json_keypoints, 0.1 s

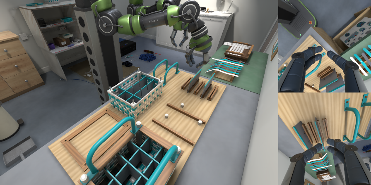R 589 8 958, -6 26 -96, -99 13 10, 11, tips 0 -15 145, 12 14 147, -12 14 147. L 403 197 960, 0 0 -100, 75 66 0, 12, tips 0 15 145, 12 -14 147, -12 -14 146. Base. Camera 758 -616 1273, -50 59 -64, 77 63 -3
{"right": {"points": [596.0, -23.5, 1074.0, 604.3, 5.7, 956.8, 573.3, 9.7, 959.8], "thumb": [0.0, -14.7, 145.0], "index": [11.5, 13.8, 146.7], "middle": [-11.5, 14.0, 146.7]}, "left": {"points": [403.2, 197.0, 1080.3, 414.9, 207.5, 960.3, 391.0, 186.7, 960.3], "thumb": [0.0, 15.1, 145.5], "index": [11.5, -13.8, 146.6], "middle": [-11.5, -13.5, 146.4]}, "base": [0.0, 0.0, 0.000]}

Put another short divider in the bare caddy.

{"right": {"points": [614.1, 0.7, 1047.7, 619.5, 33.3, 931.3, 588.5, 33.4, 934.1], "thumb": [0.0, -15.0, 144.9], "index": [11.5, 13.6, 146.7], "middle": [-11.5, 13.7, 146.7]}, "left": {"points": [403.3, 197.3, 1080.2, 415.1, 207.8, 960.2, 390.9, 186.7, 960.2], "thumb": [0.0, 15.2, 145.4], "index": [11.5, -13.7, 146.6], "middle": [-11.5, -13.9, 146.5]}, "base": [0.1, 0.0, 0.000]}
